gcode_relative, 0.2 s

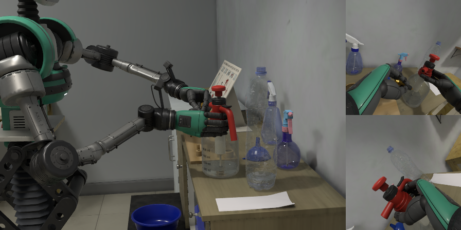R 567 -70 1039, 85 51 -14, 52 -85 1, 51, tips 15 13 124, 21 78 125, 4 79 125, -12 82 122, -27 88 109. L 527 65 1032, -1 -85 -52, -98 11 -15, 0, tips 14 -43 124, 24 -54 126, 6 -52 124, -10 -43 56, -22 -42 51. Base. Camera 363 -1371 1331, 5 98 -21, 100 -6 -5

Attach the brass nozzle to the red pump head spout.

T1 G91 G1 X0.0 Y0.0 Z0.0 A0.0 B0.0 C0.0 S36.0
T2 G91 G1 X-0.1 Y-2.7 Z6.6 A-6.1 B3.3 C4.4 S0.0
